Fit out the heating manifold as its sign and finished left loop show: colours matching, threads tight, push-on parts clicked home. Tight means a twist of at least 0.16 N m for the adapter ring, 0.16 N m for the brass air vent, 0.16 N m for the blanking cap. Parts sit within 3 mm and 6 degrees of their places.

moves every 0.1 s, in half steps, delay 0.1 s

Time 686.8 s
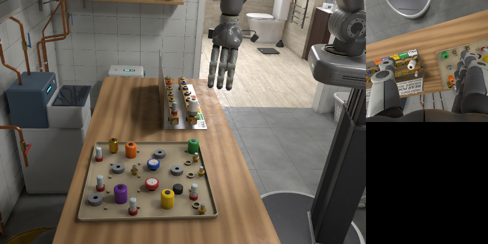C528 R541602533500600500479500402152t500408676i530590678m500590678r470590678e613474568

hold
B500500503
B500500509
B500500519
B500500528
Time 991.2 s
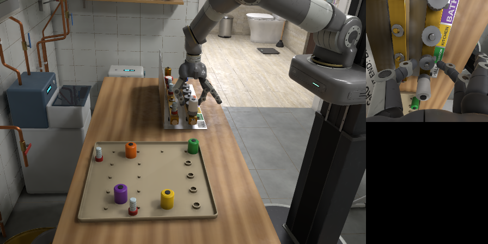C528 R517649576502600501598498520050t500463675i530618663m500536678r470617663e549523501

R502462485500498500500r500505496
R503448470500496500500i500502498
R506442444500494500500m500501500r500504496
R508444422501494498500i500503497r500502498
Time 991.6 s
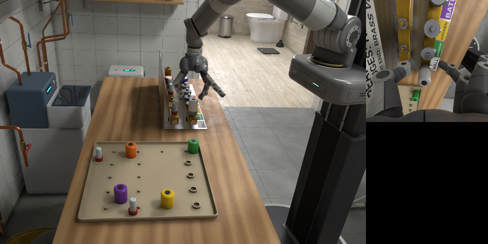C528 R518639571501600501598499522057t500459675i530622659m500539678r470623658e553517498

R501450412501492498500
R490456411499492498500r500503497
R474466412499494498500
R457474413499494498500
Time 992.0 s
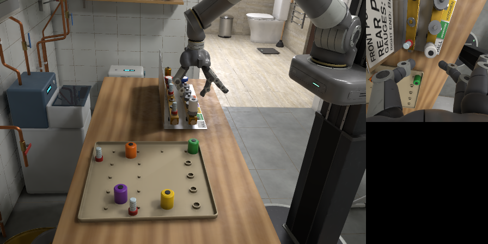C528 R517629552502600501596498527058t500459675i530622659m500540678r470622659e566509485

R445482414499492498500
R436488419498492501500
R431494425498492501500
R428496428500492500500
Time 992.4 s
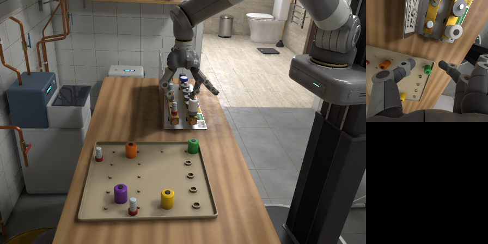C528 R504625533502600502595497532058t500459675i530622659m500540678r470622659e571511477

R426498428500494500500
R424502429498494501500
R424504433498492501500
R424510433498492501500e471548500
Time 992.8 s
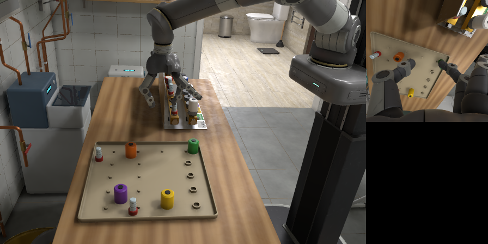C528 R488625517503600502593496537058t500459675i530622659m500540678r470622659e568518475

R425518433498494501500
R427530436499494502500
R433548443499492502500
R446564452498492501500
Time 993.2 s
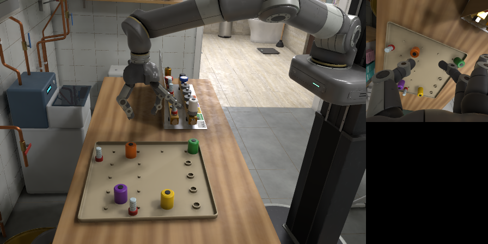C528 R472630503504600502591496542058t500459675i530622659m500540678r470622659e561530476

R463572467499494502500
R478572484499494502500
R492558494
R498540501499498502500
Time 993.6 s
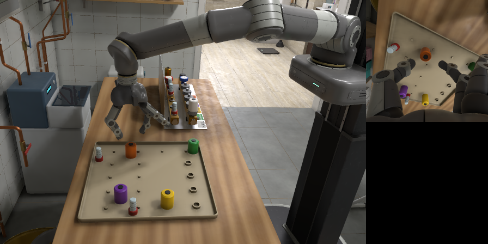C528 R465645496504600502588495547058t500459675i530622659m500540678r470622659e555543479

R499518502
hold
R501500502
hold
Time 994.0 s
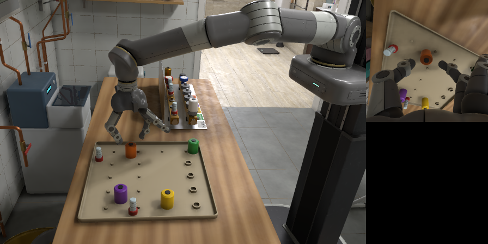C528 R465649496503600502588496547058t500459675i530622659m500540678r470622659e554546479

R500504500t500504501i500502498m500495500r500502498
R500516500
R502532499t500504500m500495500
R501538498t500505500i500503497m500495500r500503497
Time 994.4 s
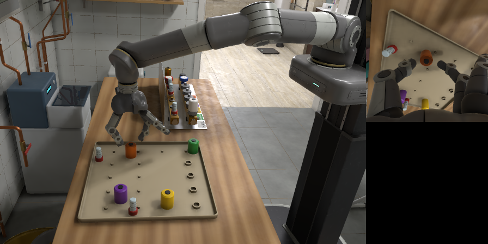C528 R465651496503600502588496547051t500461676i530621660m500536678r470621660e554547479

R499532498t500505500m500495500
R500524500t500505500m500495500
R501516502t500505500m500495500
Rt500505500m500495500
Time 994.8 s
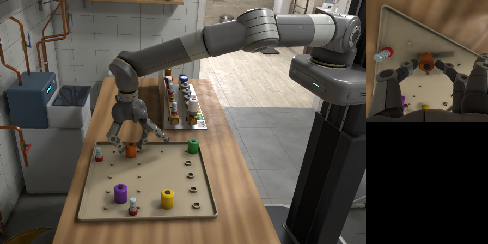C528 R465658496503600502588496547041t500467676i530621661m500530678r470621660e553551479

Rt500505500m500495500
Rt500501500m500495500
Rt500505498i500503497m500491497r500503497
Rt500515495i500500499m500477491r500500499
Rt500525491i500496503m500465484r500496503
R500498500t500526490i500494505m500464483r500494505
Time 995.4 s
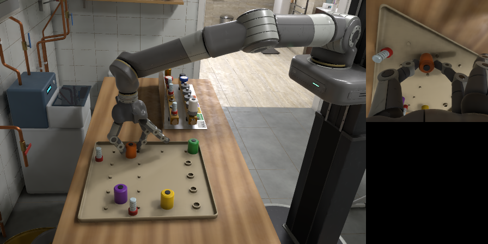C528 R465658496503600502588497547032t500470676i530619662m500525678r470619662e553551480

R500490500t500526490i500495504m500463483r500495504
R502476501i500496502r500496503
R512458511i500497502
R525442526i500497502r500497502e520454484
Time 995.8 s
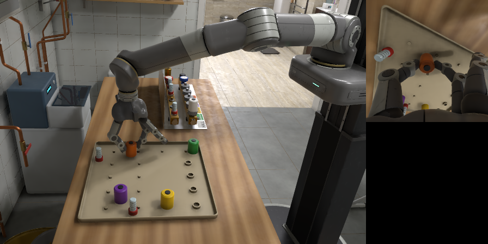C528 R465656496503600502588497547031t500471675i530611668m500525677r470611668e553550479

R541436546i500494504
R554438561500496500500i500496503
R561442570501484498500
R564444573501474498500i500501499r500499501
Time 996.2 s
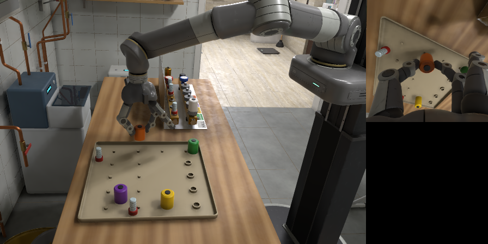C528 R473643505502600501588498548031t500471675i530606672m500525677r470608670e559536476

R564446575501470498500i500502498
R564448575501468498500
R563450577501468498500i500497501
R560452580501470498500i500494503r500501499
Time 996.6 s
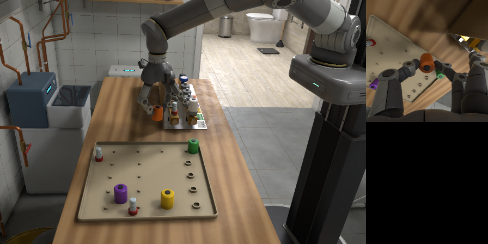C528 R487631521502600502575497566031t500471675i530607671m500525677r470607671e564519479

R555456586501470498500i500493504
R552460589500470500500i500493503
R547464593500468500500
R542468598501468498500i500496502
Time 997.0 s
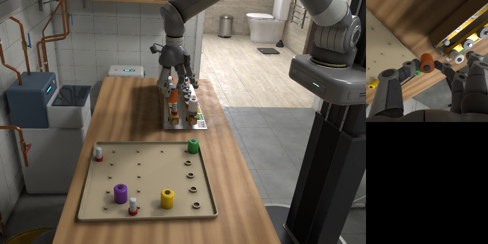C528 R499622540501600503558497581031t500471675i530599674m500525677r470603673e568503488

R534476600501470498500
R527480605501470498500
R521484606502470499500e484484565
R516488608500470500500e481490568
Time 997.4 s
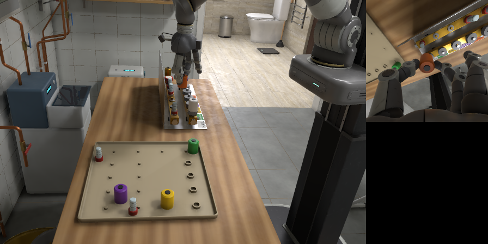C528 R507616562501600503537496593031t500471675i530596676m500525677r470603674e568495503

R511494607500470500500
R508498610500470500500
R506500611500470500500
R506504609502470499500
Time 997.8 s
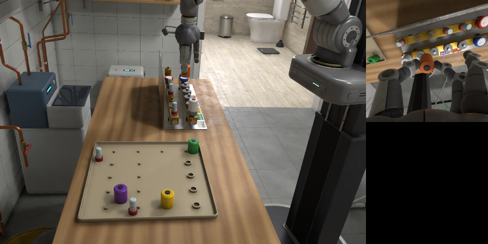C528 R510615586501600503514497599031t500471675i530595676m500525677r470603674e563493519

R505510607502470501500
R507518607501474502500
R508534602500484500500
R504550591
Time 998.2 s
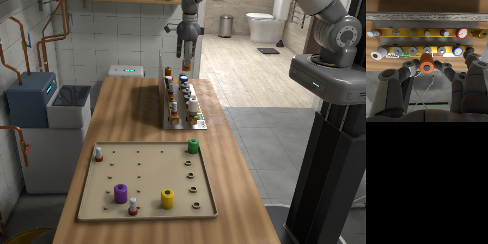C528 R511617609500600503492497600031t500471675i530595676m500525677r470603674e559497537

R502564562
R501570537502500501500
R500558515
R501540504
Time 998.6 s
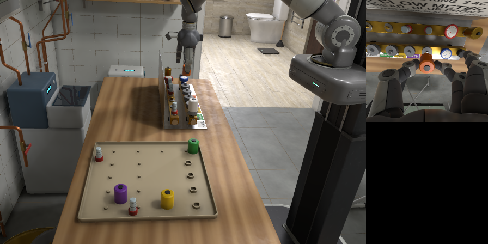C528 R512630625501600503489497599031t500471675i530595676m500525677r470603674e552507550

R501520498
hold
R499500498
hold
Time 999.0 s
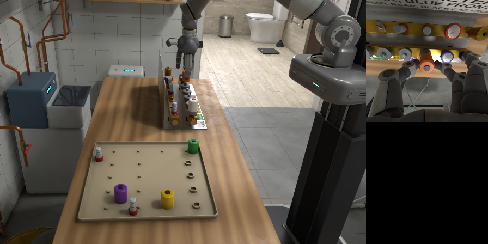C528 R512636625500600504489496599031t500471675i530595676m500525677r470603674e551510552

hold
hold
R501502498
R499506498e495506497
R499510498498500501500e496508499
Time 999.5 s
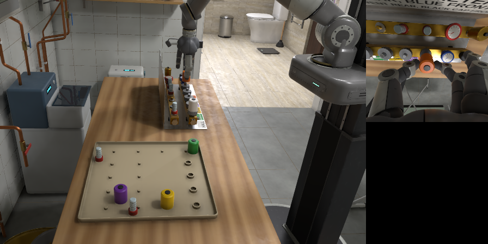C528 R512636625500600504489496599031t500471675i530595676m500525677r470603674e551510552

R499510496
R499510498
R500510500
R500510500
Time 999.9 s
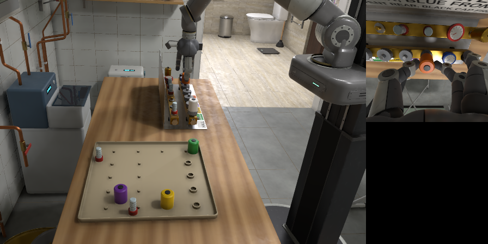C528 R511639625500600503489497599031t500471675i530595676m500525677r470603674e550512552

R500510500
R500510500
R502508499
hold
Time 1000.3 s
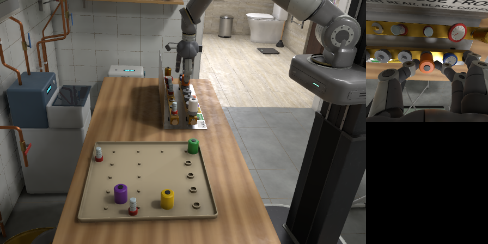C528 R511641625500600503489497599031t500471675i530595676m500525677r470603674e549513552

hold
R500502500
R500512500t500528489i500499500m500459480
R500522500
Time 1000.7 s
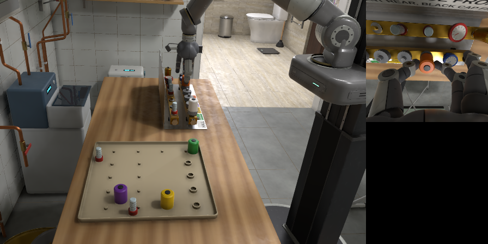C528 R512641625500600503489497599030t500472675i530595676m500525677r470603674e549513552

R500530500m500458480
R500538500t500528489
R500536500
hold
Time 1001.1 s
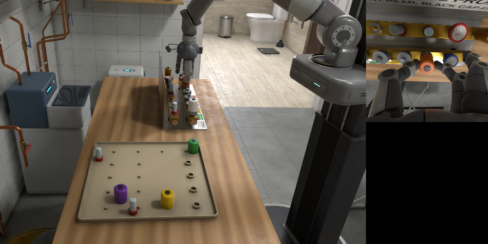C528 R512642625499600503489497599030t500472674i530594676m500525677r470603674e549514553

R500524500
R500510500
R500502500
R499496498
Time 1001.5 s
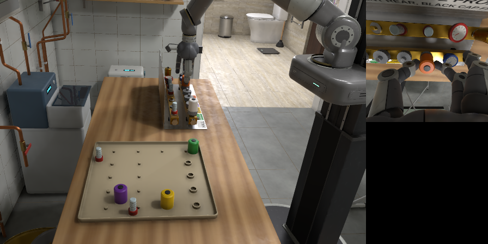C528 R512642625500600503489497599030t500472675i530594676m500525677r470603674e549514553

R499496498
R500496500
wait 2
Rt500515495m500477492r500503498
R500494500t500501500m500499500r500501500
Rt500499500m500501500
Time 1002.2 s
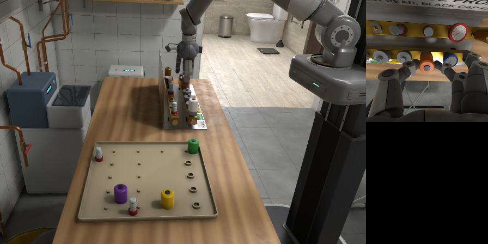C528 R512642625500600503489497599031t500471675i530594676m500526678r470602674e549513553

R500494500t500498500m500502500
R500494500t500497499m500503499r500500501
R500496500t500492500i500509496m500508500r500506496
Rt500491500i500519490m500509500r500512492
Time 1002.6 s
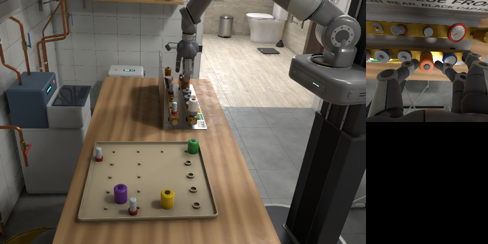C528 R511640625500600503489497599038t500468675i530595676m500529678r470604673e549513552

Rt500494500i500522486
R502500499t500497500i500518487r500517487
Ri500512491r500511491
R499498498t500504500i500509493m500496500r500510491
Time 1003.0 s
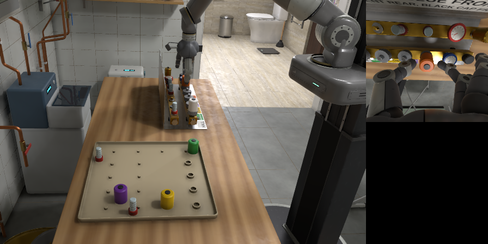C528 R512640625500600503489497599053t500461675i530618662m500537678r470617664e549513552

R499486498
R500472500t500504500m500495500
R502464499t500504500m500496500
R502458499i500499500m500495499r500505496
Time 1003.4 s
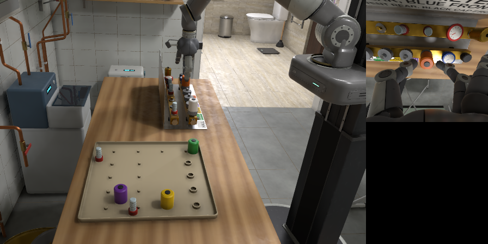C528 R511636625500600503489497599045t500465675i530625657m500532678r470619662e550511552

R499446496500492500500t500512497i500497503m500482495r500502498
R500434487500484500500t500503499i500499500m500495499r500504496
R504432459501480498500t500511497i500495504m500485496r500501499
R508438429501476496500t500496502i500501499m500509503r500503497
